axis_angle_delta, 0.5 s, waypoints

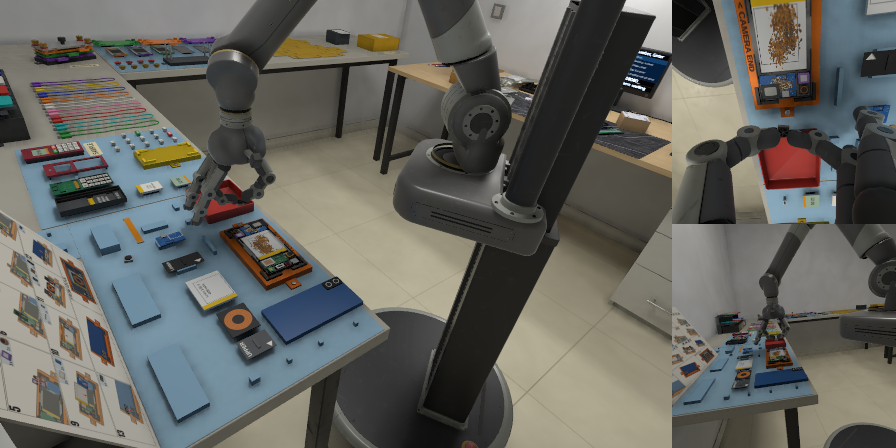R 475 222 62, 0 0 -100, 62 79 0, 7, tips 0 -17 158, 30 99 175, 0 14 160, -30 99 175. Base. Camera 47 863 534, 25 -79 -56, -92 -37 10

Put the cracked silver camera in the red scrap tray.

position: 4.4 -2.0 -3.3; rotation: -0.09 -0.21 -0.97 2.0; gripper: 0.0; thumb: 0.0 0.9 -0.6; index: 0.0 0.0 0.0; middle: 0.0 -1.4 -0.8; ring: 0.0 0.0 0.0
base: 0.0 0.0 0.0
